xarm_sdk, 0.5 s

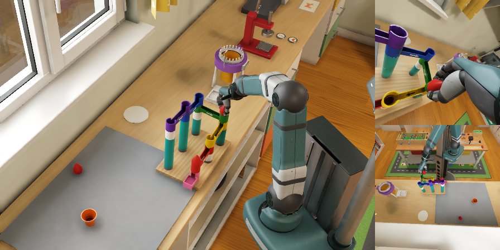R -33 -505 242, 4 2 -100, -25 -97 -3, 30, tips 15 22 124, 21 67 125, 4 68 125. Base. Camera 854 676 1573, -37 -61 -70, -88 48 5
arm.set_servo_cartesian([-32.5, -504.6, 242.5, -178.3, -1.7, -14.6])
arm.set_gripper_position(270)
arm.move_thumb(14.9, 22.3, 124.2)
arm.move_index(20.8, 67.1, 125.5)
arm.move_middle(3.7, 68.4, 125.1)
base.move(0.0, 0.0, 0.0)

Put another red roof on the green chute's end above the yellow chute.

arm.set_servo_cartesian([-58.0, -529.6, 241.7, -178.3, -1.7, -16.6])
arm.set_gripper_position(130)
arm.move_thumb(16.3, 41.2, 119.6)
arm.move_index(21.0, 54.0, 122.1)
arm.move_middle(4.5, 61.2, 122.9)
base.move(-0.1, 0.0, 0.0)
